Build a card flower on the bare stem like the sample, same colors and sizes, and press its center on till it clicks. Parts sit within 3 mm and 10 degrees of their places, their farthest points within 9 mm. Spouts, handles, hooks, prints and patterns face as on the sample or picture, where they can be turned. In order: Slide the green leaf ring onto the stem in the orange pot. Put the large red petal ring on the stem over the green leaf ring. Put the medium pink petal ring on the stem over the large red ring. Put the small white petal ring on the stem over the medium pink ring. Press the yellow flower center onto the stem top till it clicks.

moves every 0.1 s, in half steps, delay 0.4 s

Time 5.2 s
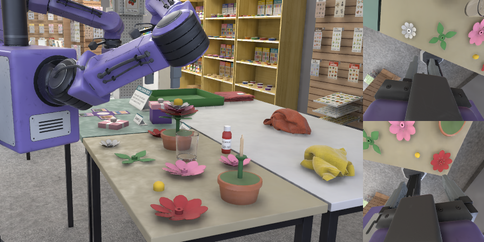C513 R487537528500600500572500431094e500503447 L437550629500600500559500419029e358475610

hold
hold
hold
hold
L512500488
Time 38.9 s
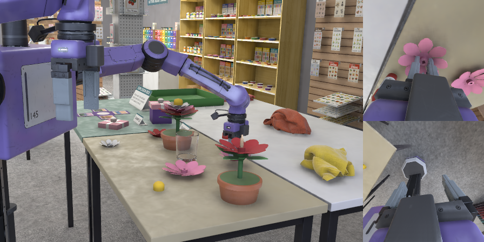C513 R453537428500600500477500403094e389502377 L553610600500600500433500426022e476520602

L489382399500484502500e490436471
L488400381500484502500e495442462
L487416369500484500500e499446452
L486434359500484500500
L486448351500484500500
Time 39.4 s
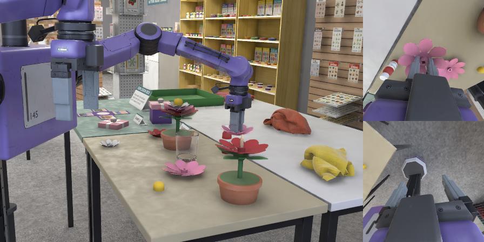C513 R453537428500600500477500403094e389502377 L552583591500600500439500421022e471506602

L485462347500484500500
L485474345498484500500
L485484347498486500500e518482419
L486492351498486500500e518490417
L487500365e518498421
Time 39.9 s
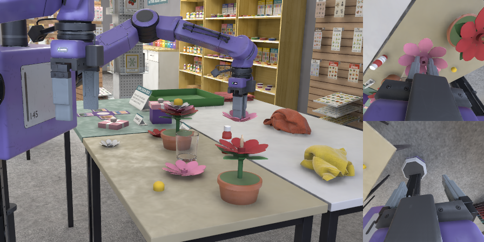C513 R453537428500600500477500403094e389502377 L549567567500600501448501415022e471495593

L488508383500492500500e515502429
L492514413500494500500
L494520441
L496520470
hold
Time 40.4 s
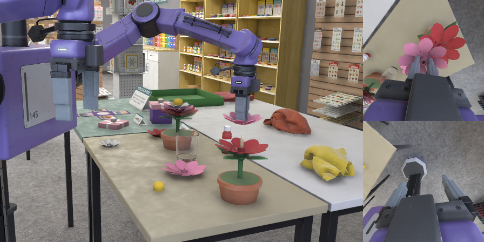C513 R453537428500600500477500403094e389502377 L547564538500600501456501410022e474491577

hold
hold
hold
hold
L500502500
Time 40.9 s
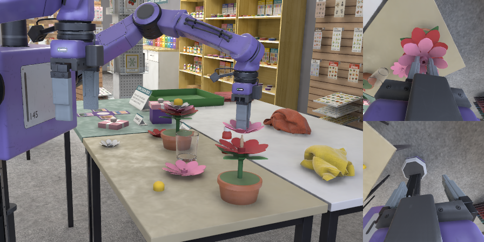C513 R453537428500600500477500403094e389502377 L546567526500600501458501409022e476492569

L498506502
L498512502
L498514502
L500516500
L500516500
L500516500
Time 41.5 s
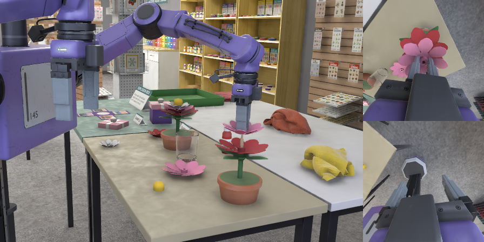C513 R453537428500600500477500403094e389502377 L546568526500600501458501409022e476493569

L500514500
L500514500
L500514500
L500516500
L500516500
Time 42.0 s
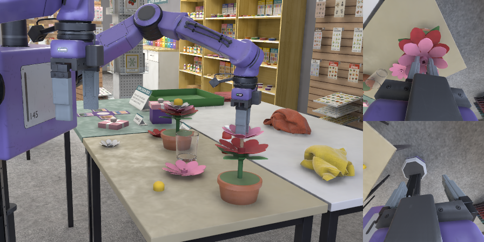C513 R453537428500600500477500403094e389502377 L545571526500600501458500409022e477493569

L500516500
L500516500
L500516500
L500516500
L500514500
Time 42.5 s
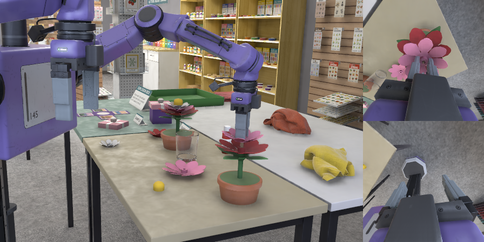C513 R453537428500600500477500403094e389502377 L545574526500600501458501409022e477494569

L500514500
L500514500
L500516500
L500516500
L500516500
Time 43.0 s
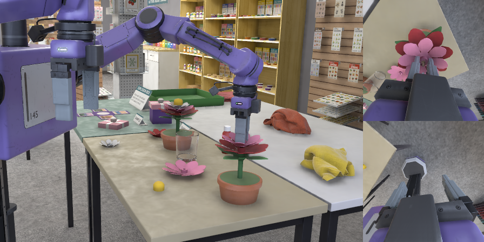C513 R453537428500600500477500403094e389502377 L545577526500600501458501409022e478495569

hold
L500500500
hold
hold
hold
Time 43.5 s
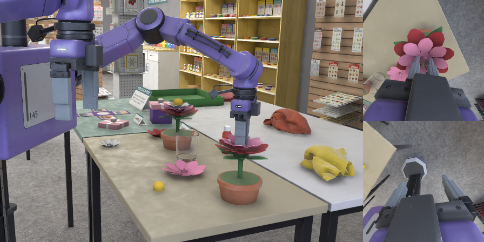C513 R453537428500600500477500403094e389502377 L545578526501600500458501409022e479496568

hold
hold
L500500500500500500510
L500500500500500500504
L500498500
L498484500
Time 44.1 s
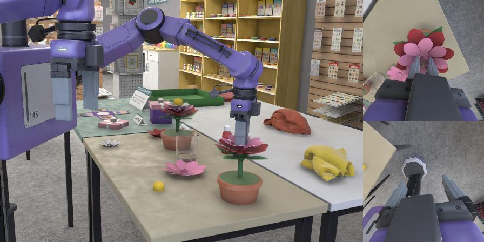C513 R453537428500600500477500403094e389502377 L545578526500600501458501409022e478496568

L498462500
L498430502
L496404506
L489392519
L479392539
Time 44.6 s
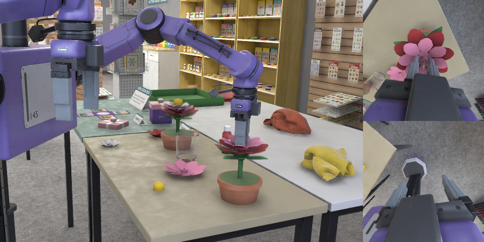C513 R453537428500600500477500403094e389502377 L545578526500600501458501409026e478496568

L463408566e455454565
L452426591
L442450606
L440470612
L445486600
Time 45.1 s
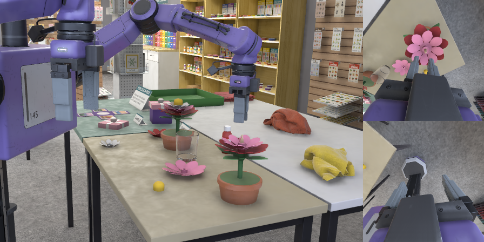C513 R453537428500600500477500403094e389502377 L544560529501600500458501409026e474489571

L454494583
L468498554
hold
L493502512
hold
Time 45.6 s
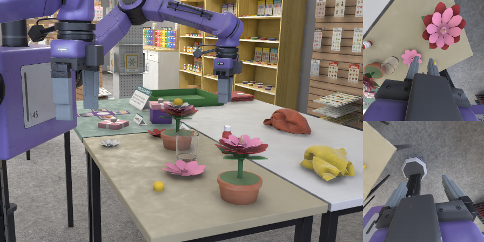C513 R453537428500600500477500403094e389503377 L533551548501600500458500409026e463482588

hold
hold
hold
B500500506
B500500517
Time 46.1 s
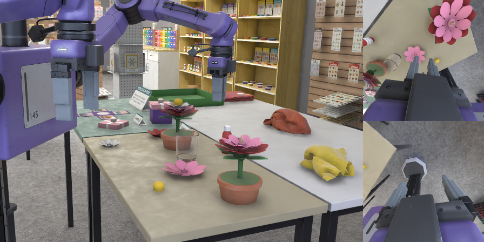C513 R453537428500600500477500403094e389502377 L531551553500600500458500409026e459481594

B500500530
L500500504 B500500543
R502498504 L499500506 B500500553
R501498504 L499500506 B500500563
B500500571
R500500502 L497500503 B500500578
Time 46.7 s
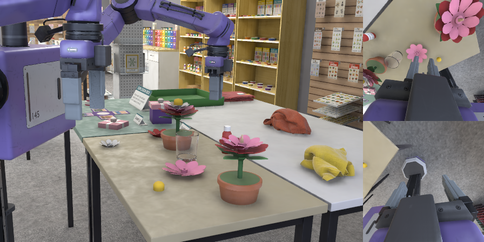C513 R457537431500600500482500402094e395503377 L528551561500600501463501407026e455481597

B500500582
R499500502 B500500584
R499500502 B500500584
B500500583
B500500579
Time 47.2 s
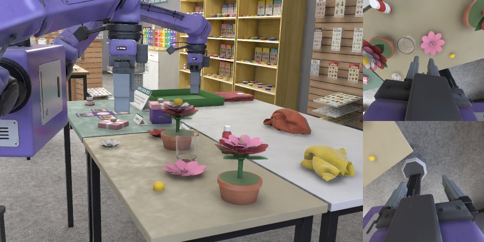C513 R473537451500600500506500400094e423502383 L511551594500600501486501401026e434481611

B500500573
B500500566
B500500557
L501500498 B500500547
R500500497 B500500534
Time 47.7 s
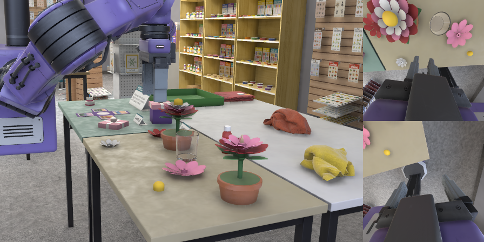C513 R486537479500600500534500406094e457502400 L481551627500600500515500401026e402481621

L503500497 B500500522
hold
R500500494 L504498496
hold
R500500497
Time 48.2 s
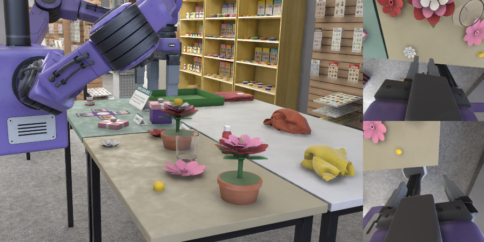C513 R489537497500600500549500413094e476502416 L460552642500600500531500405026e380481622

hold
hold
L484500506500500500503
L467500511
L437504520
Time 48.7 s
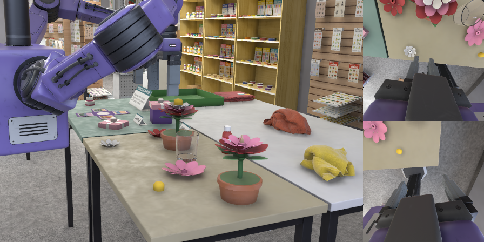C513 R489537497500600500550500413094e478502417 L459551642500600501532501405026e379481622

L413512529
L397532533
L394554535e403536527
L404584532e415548532
L418606526e431558534
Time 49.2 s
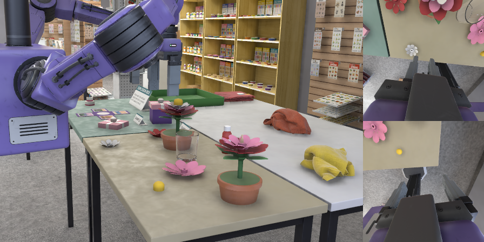C513 R489537497500600500550500413094e478502417 L454552644500600501532501405029e376481623

L437626520e452558533
L451636515e470560533
L463642510e487558533
L471644507e500558533
L480644505
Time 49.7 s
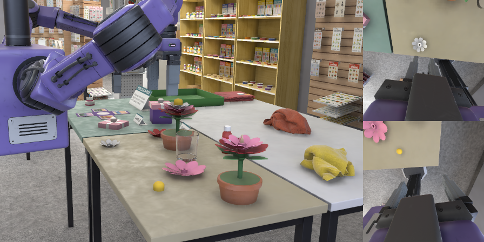C513 R489537497500600500550500413094e478503417 L436564650500600500532500405029e358487628

L484640504
L491628502499500499500
L496610501e529542522
L499586501e525536518
L500564500e518530513
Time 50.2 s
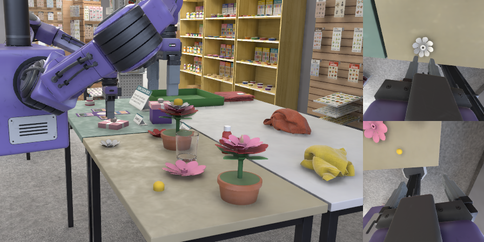C513 R489537497500600500550500413094e478503417 L429592652499600500532500405029e356499634

L499538501e514514506
L500520500e506508503
hold
hold
hold
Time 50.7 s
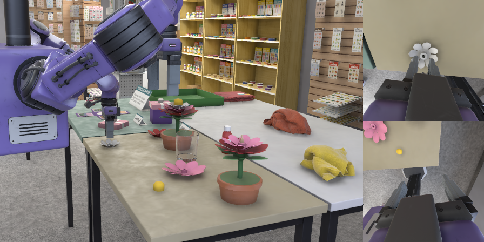C513 R489537497500600500550500413094e478502417 L428610652500600499532500405029e361506638

L500510500
L500522500
L500532500
L500532500
L500524500
hold
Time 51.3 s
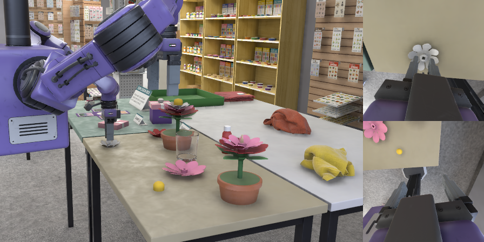C513 R489537497500600500550500413094e478502417 L428612652500600500532500405029e362507639

hold
L499502499500500500490
hold
hold
L500500500
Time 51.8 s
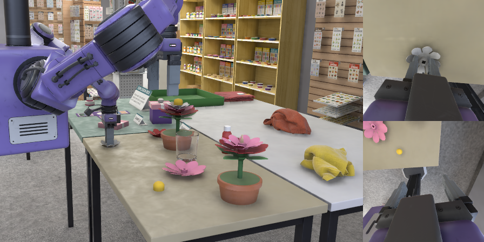C513 R489537497500600500550500413094e478502417 L428617652500600500532500405029e365509639

L500496500500500500497
L500482500
L500462500
L501430499e466478490
L504400499e458468484
L506376497e456458478
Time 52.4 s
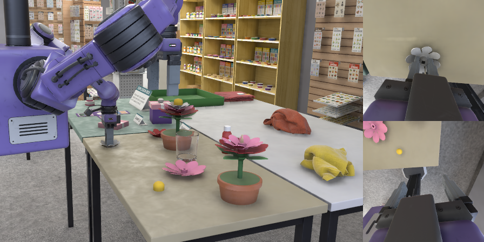C513 R489537497500600500550500413094e478502417 L428618652500600500532500405021e365509639

L507360496e463452474
L513352493e470446471
L517350492e481442468
L526350490e496442469
L534352487e510440466
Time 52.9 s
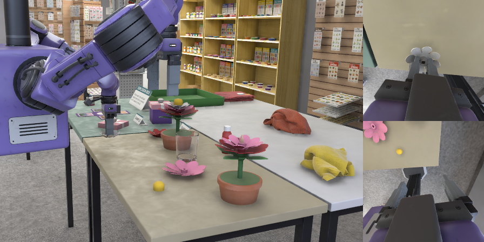C513 R489537497500600500550500413094e478503417 L429605652501600500532500405021e359505637

L547356481e527438467
L562364476e544438465
L579378468e565440464
L596398463e585448465
L609428456e599458469
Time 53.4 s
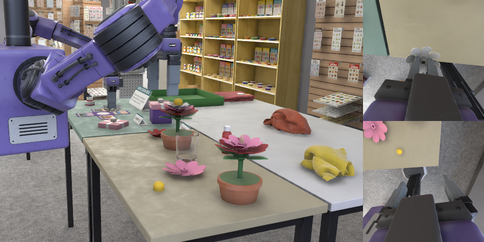C513 R489537497500600500550500413094e478502417 L432577651500600500532500405021e355494632

L615454454e604472472
L605476457e597484476
L588490465e580494481
L558498477
L532500487
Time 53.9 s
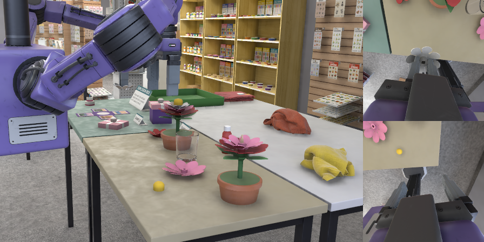C513 R489537497500600500550500413094e478502417 L447554645500600500532500405021e367483625

hold
hold
hold
hold
hold
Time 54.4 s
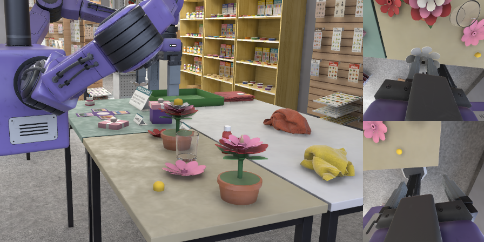C513 R489537497500600500550500413094e477502417 L463551639500600500532500405021e382481621

B500500494
B500500483
B500500468
R500500497 L503500497 B500500455
R500500494 B500500444
B500500434
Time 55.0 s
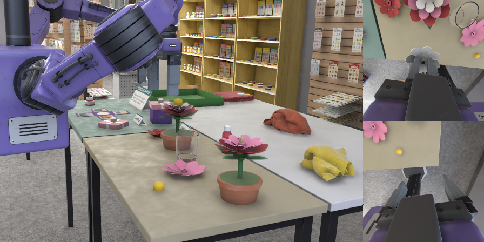C513 R489537497500600500550500413094e477502416 L464551639500600500532500405021e383481621

B500500427
R500500497 L500500497 B500500421
B500500418
B500500416
L501498498 B500500418
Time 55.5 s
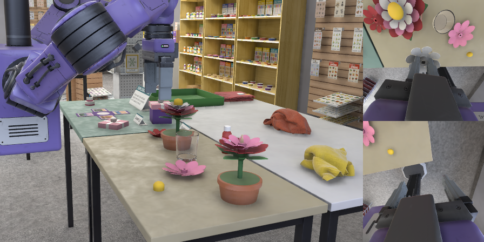C513 R486537480500600500535500406094e461503403 L484551624500600500516500401021e401481620

B500500421
B500500427
B500500435
B500500445
L499500504 B500500456
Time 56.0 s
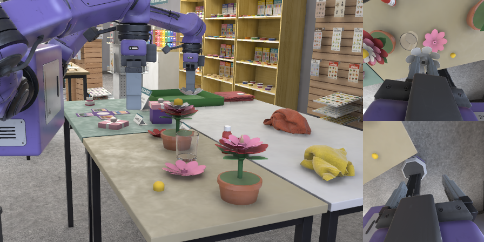C513 R474537452500600500508500400094e429503385 L512551591500600500488500401021e432481610

B500500469
R501500504 B500500482
L499500506
hold
hold
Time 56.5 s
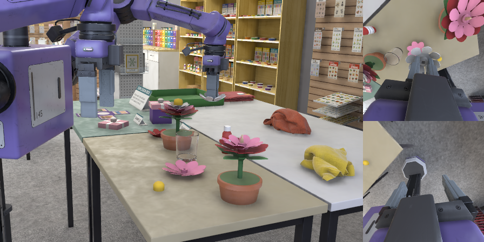C513 R460537434500600500486500401094e401503378 L527551561500600500467500406021e453481597

L498500502
L498500500
hold
hold
hold
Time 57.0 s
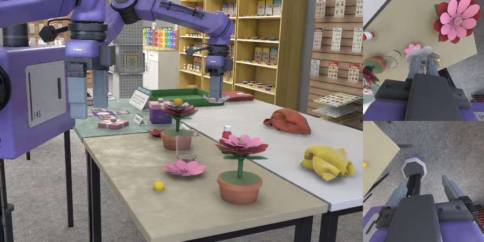C513 R458537432500600500483500401094e397503377 L529551558500600500464500407021e455481595

L508500485500498500500
L519500466500494500500
L534500438500484500500
L546504413500474500500
L556508398500462500500
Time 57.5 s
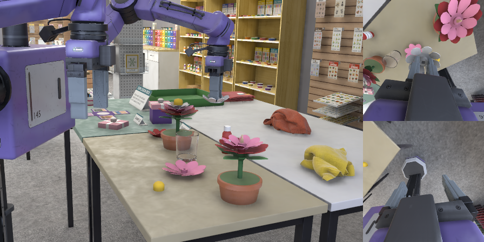C513 R458537432500600500483500401094e397503377 L528551558500600500464500407021e455481595

L559516391500456498500
L559528393500452498500
L554542400500452498500
L543558417500456498500
L535570436498462498500e538548440
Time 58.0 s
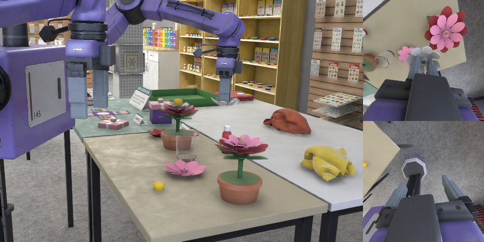C513 R458537432500600500483500401094e397503377 L536551545499600500478500403021e461481584

L521568460498474498500e529540465
L513560479498484500500
L505538493
L502520498500496500500
L500508500
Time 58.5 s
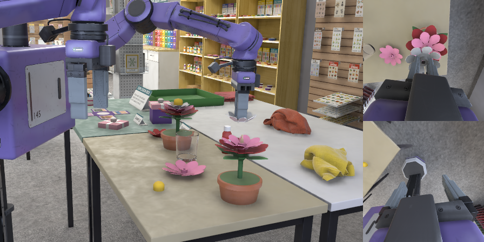C513 R458537432500600500483500401094e397503377 L545561528500600501506501400021e470488565

hold
hold
hold
hold
L500502500
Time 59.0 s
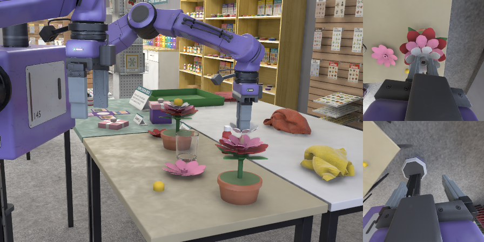C513 R458537432500600500483500401094e397503378 L546567526500600500512500401021e473493563

L498508500500502500500
L498512500
L498516500
L500516500
L500516500
L500516500
L500516500
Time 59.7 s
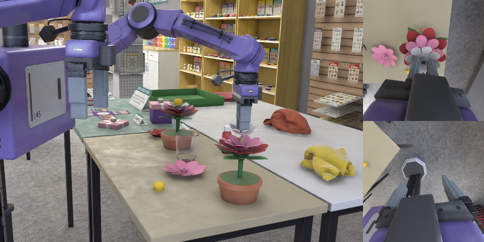C513 R458537432500600500483500401094e397503378 L546568526500600500511500401021e473493563

L500516500
L500516500
L500514500
L500514500
L500514500
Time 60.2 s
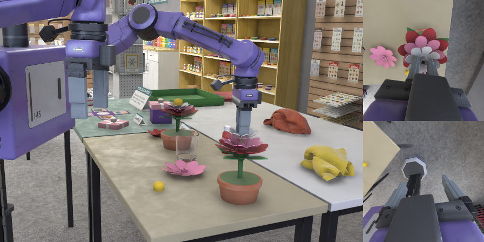C513 R458537432500600500483500401094e397503378 L546571526500600500511500401021e474494563

L500516500
L500516500
L500516500
hold
hold
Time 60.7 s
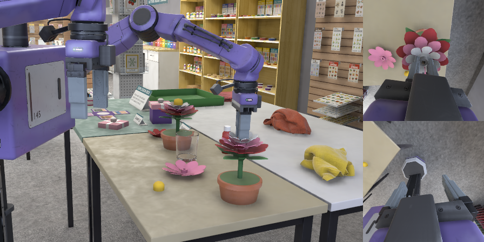C513 R458537432500600500483500401094e397503378 L546574526500600500511500401021e474495563

L500500500
hold
hold
hold
hold
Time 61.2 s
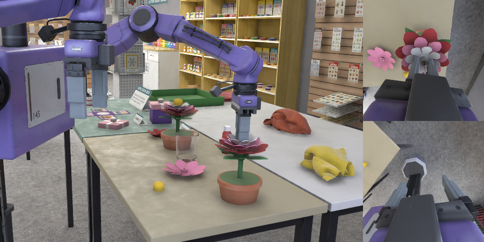C513 R457537432500600500483500401094e397503378 L546575526501600500511500401021e474495563

hold
L500500500500500500510
L500500500500500500504
L500492500
L500478502
L498464502500500500522
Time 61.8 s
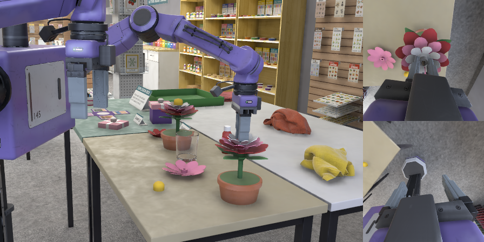C513 R458537432500600500483500401094e397503378 L546575526500600500511500401021e474495562

L492458503
L473462505
L446472511
L415482517
L386490525
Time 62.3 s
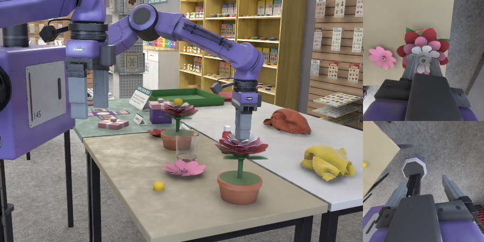C513 R458537432500600500483500401094e397503378 L546572526500600500511500401047e474494563

L365500529e423422560
L355510531e419428562
L351522531e422440556
L353536531e427450547
L359552530e437460536
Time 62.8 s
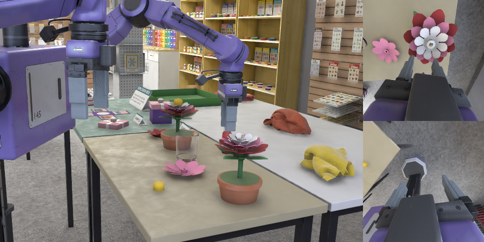C513 R458537432500600500483500401094e397503378 L533567529500600500511500401047e467484568

L365568527e452472524
L380586524
L394604522
L415620519
L436630514
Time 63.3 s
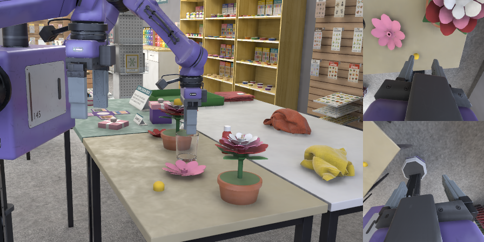C513 R458537432500600500483500401094e397503378 L506573534501600500511500401047e452472578

L455630508
L471620506e565544434
L483600504e558546441
L492578503e546540454
L498554502e531530466
